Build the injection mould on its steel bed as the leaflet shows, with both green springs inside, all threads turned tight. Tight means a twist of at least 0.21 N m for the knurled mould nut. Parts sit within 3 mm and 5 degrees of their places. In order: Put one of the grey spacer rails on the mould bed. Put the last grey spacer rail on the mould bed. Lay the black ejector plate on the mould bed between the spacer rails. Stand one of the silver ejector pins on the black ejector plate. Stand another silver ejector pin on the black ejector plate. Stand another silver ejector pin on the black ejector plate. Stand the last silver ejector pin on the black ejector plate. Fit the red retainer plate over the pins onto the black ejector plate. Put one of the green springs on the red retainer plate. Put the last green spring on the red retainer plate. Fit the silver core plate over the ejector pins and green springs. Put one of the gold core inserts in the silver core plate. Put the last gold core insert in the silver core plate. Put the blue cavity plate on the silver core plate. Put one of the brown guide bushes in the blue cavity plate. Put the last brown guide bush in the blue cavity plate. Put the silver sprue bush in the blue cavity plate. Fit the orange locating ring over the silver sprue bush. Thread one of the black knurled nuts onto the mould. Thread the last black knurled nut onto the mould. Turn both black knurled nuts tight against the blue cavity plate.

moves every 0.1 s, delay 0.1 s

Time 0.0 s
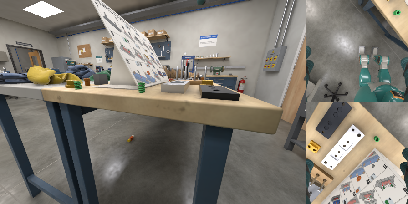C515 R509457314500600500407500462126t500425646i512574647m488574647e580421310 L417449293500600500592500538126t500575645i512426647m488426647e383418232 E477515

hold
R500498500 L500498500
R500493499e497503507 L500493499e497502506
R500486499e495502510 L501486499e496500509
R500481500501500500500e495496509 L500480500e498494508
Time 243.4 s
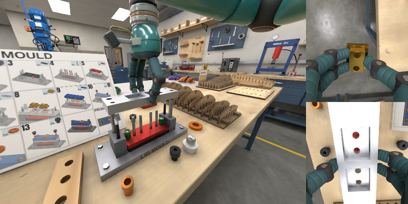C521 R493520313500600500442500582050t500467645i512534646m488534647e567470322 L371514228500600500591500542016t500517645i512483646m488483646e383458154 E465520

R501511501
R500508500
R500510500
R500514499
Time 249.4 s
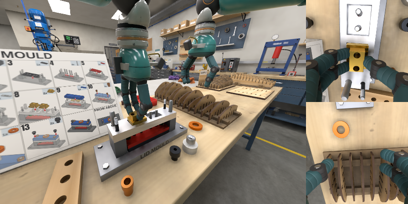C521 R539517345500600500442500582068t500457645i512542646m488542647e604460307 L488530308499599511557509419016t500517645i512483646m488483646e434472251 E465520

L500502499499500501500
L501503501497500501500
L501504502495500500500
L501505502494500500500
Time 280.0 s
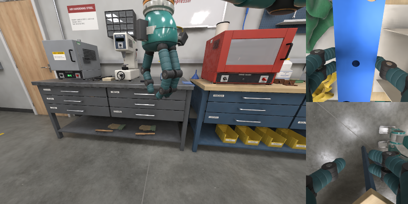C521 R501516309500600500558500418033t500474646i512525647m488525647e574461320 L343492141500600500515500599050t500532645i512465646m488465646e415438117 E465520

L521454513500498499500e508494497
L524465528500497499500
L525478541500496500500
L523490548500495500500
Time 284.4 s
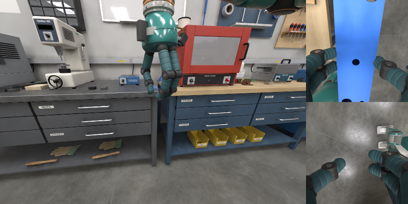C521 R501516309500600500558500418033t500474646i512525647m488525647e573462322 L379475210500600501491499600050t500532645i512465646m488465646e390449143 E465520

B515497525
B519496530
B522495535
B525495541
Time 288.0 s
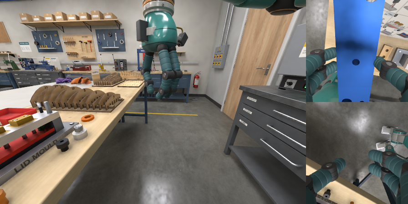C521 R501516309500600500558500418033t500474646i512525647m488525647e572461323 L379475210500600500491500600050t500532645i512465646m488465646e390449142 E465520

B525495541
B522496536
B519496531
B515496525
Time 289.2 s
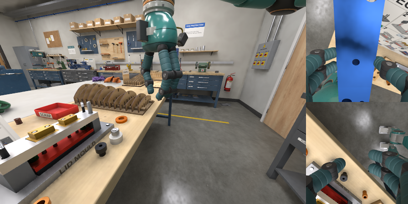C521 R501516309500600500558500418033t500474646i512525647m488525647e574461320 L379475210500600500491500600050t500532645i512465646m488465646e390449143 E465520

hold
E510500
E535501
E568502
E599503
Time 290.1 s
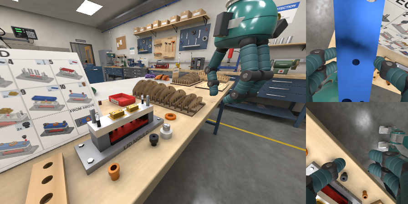C522 R545516295500600500506500400033t500474646i512525647m488525647e613461265 L389475274500600500545500589050t500532645i512465646m488465646e363448212 E497521

hold
hold
hold
hold
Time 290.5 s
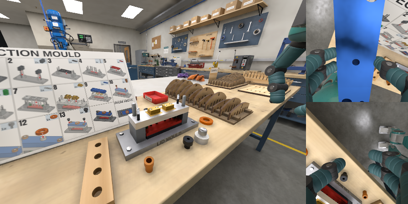C522 R556516286500600500489500401033t500474646i512525647m488525647e619461245 L400475292500600500559500580050t500532645i512465646m488465646e363448236 E507522

hold
hold
L513498503500496500500
L528498507500491500500
L543498512500487500500e514505537
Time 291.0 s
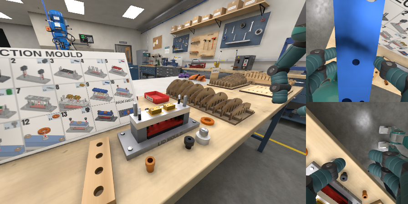C522 R556515285500600500488500401033t500474646i512525647m488525647e619461245 L405475294500600500554500584050t500532645i512465646m488465646e364450242 E507522

L551498514500484500500e520499540
L555497514500483500500e524494539
L555497514500483500500e528487536
L554498514500483500500e530482531
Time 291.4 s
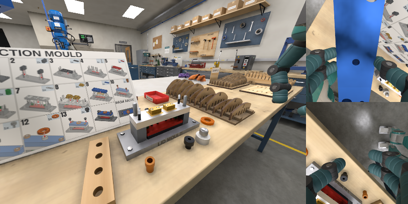C522 R556515285500600500488500401033t500474646i512525647m488525647e619461244 L428475300500600500533500595050t500532645i512465646m488465646e375448258 E507522

L555499514500482499500e532479527
L556497515501482499500e535476524
L555497515501482500500e539482526
L554498514501483500500e542489527
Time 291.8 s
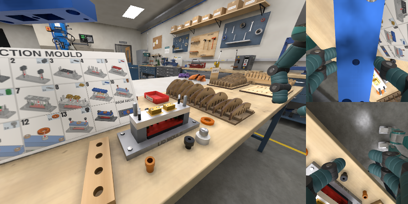C522 R556516285500600500488500401033t500474646i512525647m488525647e619461245 L451475306500600500507500600050t500532645i512465646m488465646e390439270 E507522

L555498514500483499500e544492525
L555498515500482499500e546493523
L555498515501482499500e549494520
L555498514501483500500e550494516
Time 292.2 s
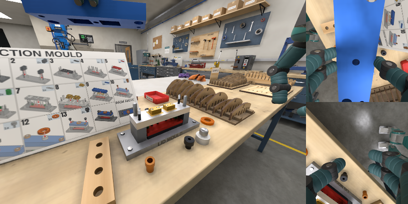C522 R556516285500600500488500401033t500474646i512525647m488525647e619461245 L475475313500600499480501598050t500532645i512465646m488465646e411436281 E507522

L554496513501483500500e552493511
L552504514500483500500e551499509
L548509513501485499500
L538521510501488499500
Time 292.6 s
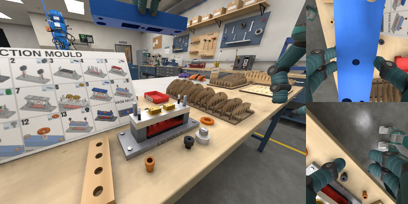C522 R556515285500600500488500401033t500474646i512525647m488525647e619461244 L498477318500600500457500590050t500532645i512465646m488465646e433436285 E507522

L528531508501491499500
L515536505501495500500
L506538502500498500500
L501538500
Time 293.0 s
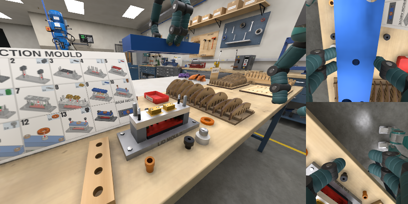C522 R556516285500600500488500401033t500474646i512525647m488525647e619461244 L506493321500600500449500586050t500532645i512465646m488465646e439443288 E507522

L500538500
L500537500
L500536500
L500531500
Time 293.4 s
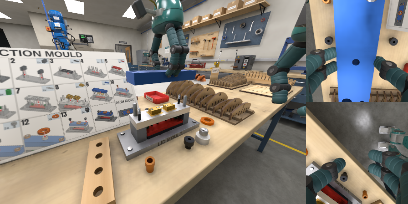C522 R556516285500600500488500401033t500474646i512525647m488525647e619461244 L506510321500600500449500586050t500532645i512465646m488465646e438451290 E507522

L500525499
L499513499
L500503499
hold
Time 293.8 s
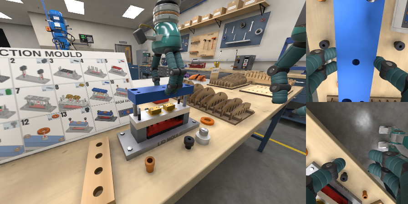C522 R556516285500600500488500401033t500474646i512525647m488525647e619461244 L506517320500600500449500586050t500532645i512465646m488465646e437455291 E507522

hold
L499504499501500499500
L498510499
L498510499
L499505500500499500500
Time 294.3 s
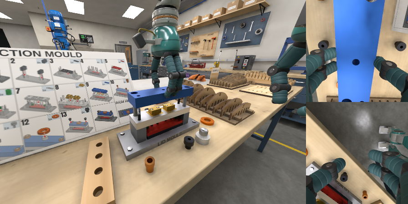C522 R556516285500600500488500401033t500474646i512525647m488525647e619461244 L506521320501600501449500586050t500532645i512465646m488465646e436457291 E507522

L500502500
hold
hold
hold
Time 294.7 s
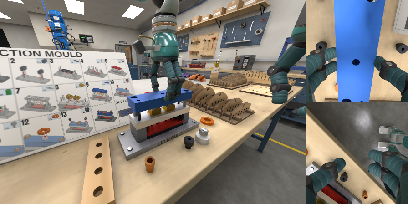C522 R556516285500600500488500401033t500474646i512525647m488525647e619461244 L506522320501600501448500586050t500532645i512466646m488465646e436457291 E507522

hold
hold
L500497499
L500497498
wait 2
L500504499
L500511499
L500513499
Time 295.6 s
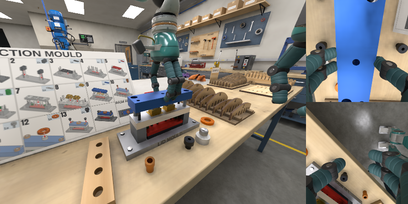C522 R556516285500600500488500401033t500474646i512525647m488525647e619461244 L506523320501600501448500586050t500532645i512466646m488466646e436458292 E507522

L500509499
L500508498
L500508498
L500505498
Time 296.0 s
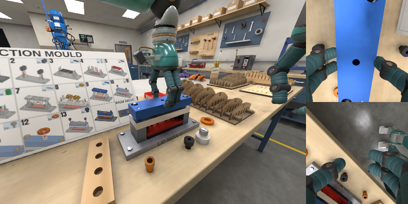C522 R556516285500600500488500401033t500474646i512525647m488525647e619461244 L506528320501600501448500585050t500532645i512466646m488466646e436461292 E507522

hold
L500499499
hold
Rt500501500i500499500m500499500 L500500499t500476493i500519496m500519496
Lt500492498i500507499m500507499
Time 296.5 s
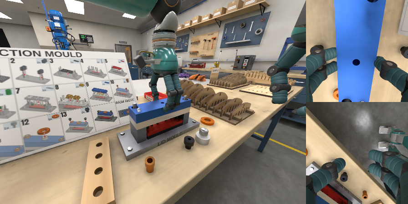C522 R556516285500600500488500401033t500474646i512525647m488525647e619461244 L506530320501600501448500586050t500533645i512466646m488466646e436461292 E507522

Lt500501500i500499500m500499500
L500500499t500502500i500498500m500498500
Lt500502500i500496500m500496500
Lt500503500i500495500m500495500
Lt500508500i500493500m500493500
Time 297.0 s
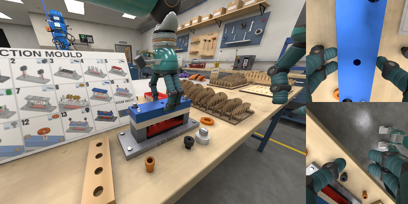C522 R556516285500600500488500401032t500475646i512524647m488524647e619461244 L506530320501600501448500585056t500537646i512463646m488463646e436461292 E507522

Lt500508500i500495500m500496500
Lt500505500
Li500499500m500499500
hold
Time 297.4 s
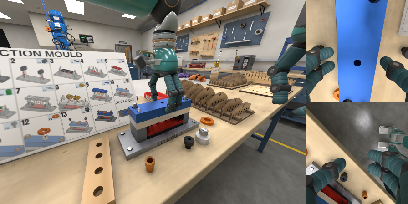C522 R556516285500600500488500401032t500475646i512524647m488524647e619461244 L506530320501600501448500585068t500544646i512458646m488458646e436461292 E507522

hold
R499500500500499500500 L500497500
R492500500500496500500 L500486500
R483499501500491500500 L498474499
R473499501500487500500 L485470497
R467500501500484500500 L470473494
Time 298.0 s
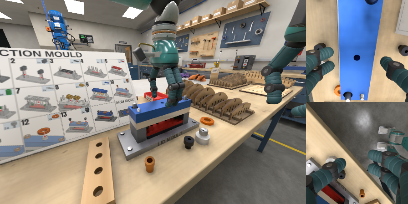C522 R551515286500600500498500400032t500475646i512524647m488524647e614462250 L505522320501600501448500585068t500544646i512458646m488458646e433456291 E507522

R464500502500482500500 L456485491
R464500502500482500500 L448495489
R464500501500482500500 L445500488499500501500
R464499501501481500500 L445500488
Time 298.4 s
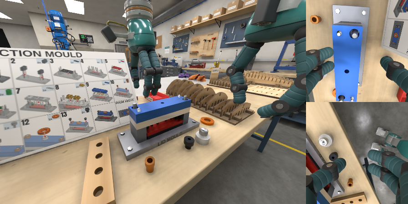C522 R536516286500600499524499403032t500475646i512524647m488524647e604463260 L485517316501600501448500585068t500544646i512458646m488458646e412453287 E507522

R464500502501481500500 L445499488e452494478
R464500502500482500500 L446500489
R464500501500482500500 L447500489
R464500501500482501500 L449500489499500501500
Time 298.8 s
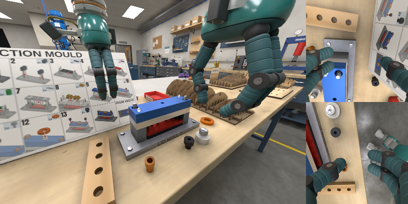C522 R520516287501600500550499413032t500475646i512524647m488524647e590464269 L461517311501600501448499585068t500544646i512458646m488458646e392451276 E507522

R464500501500482501500 L459500491
R464503502500482500500 L472500494
R466513502501482500500 L485500497
R468525502501483501500
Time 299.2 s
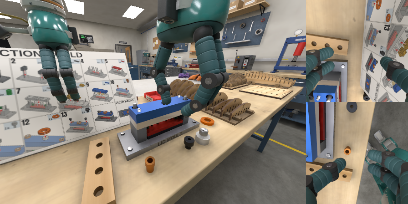C522 R505517288501600500571499430032t500475646i512524647m488524647e576466275 L446517308500600501448500585068t500544646i512458646m488458646e382451268 E507522

R478537501500488501500
R487543501500494500500
R495538500
R499528500
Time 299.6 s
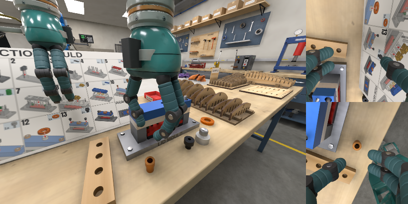C522 R496533288501600499581499442032t500475646i512524647m488524647e570475276 L445517308500600500448500585068t500544646i512458646m488458646e382451268 E507522

R500514500
hold
R500500500
hold
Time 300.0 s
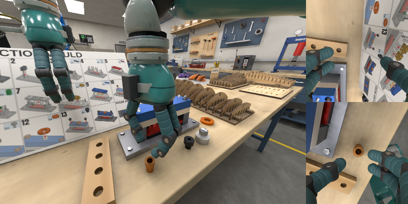C522 R496538288500600500581500441032t500475646i512524647m488524647e570477276 L445517308500600500448500585068t500544646i512458646m488458646e382451268 E507522

hold
hold
hold
L500501501
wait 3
R500509500
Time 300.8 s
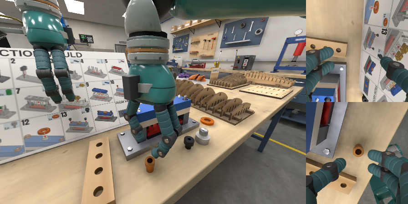C522 R496538288500600500581500441032t500475646i512524647m488524647e570477276 L445517308500600500448500585068t500544646i512458646m488458646e382451268 E507522

R500518499
R500522499
R499520500
R499518500
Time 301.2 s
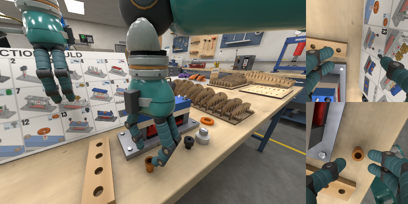C522 R496545288500600500581500441032t500475646i512524647m488524647e569482276 L445517308500600500448500585068t500544646i512458646m488458646e382451268 E507522

R500514500
R501507500
hold
R500500500
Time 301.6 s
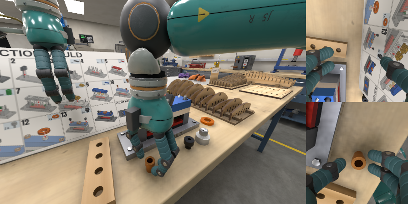C522 R496550288500600500581500441032t500475646i512524647m488524647e569484275 L445517308500600500448500585068t500544646i512458646m488458646e382451268 E507522

hold
Rt500504500i500496500m500496500
Rt500505500i500495500m500495500
Rt500505500i500495500m500495500
Rt500505500i500495500m500495500
Rt500505500i500495500m500495500
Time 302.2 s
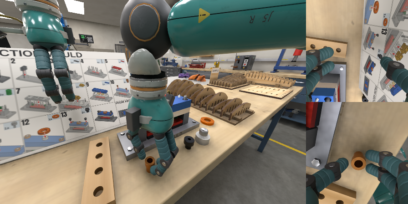C522 R496550288500600500581500441022t500480646i512519647m488519647e569484275 L445517308500600500448500585068t500544646i512458646m488458646e382451268 E507522

Rt500505500i500495500m500495500
Rt500505500i500495500m500495500
Rt500501500i500495500m500499500
Rt500504499i500498499m500497499
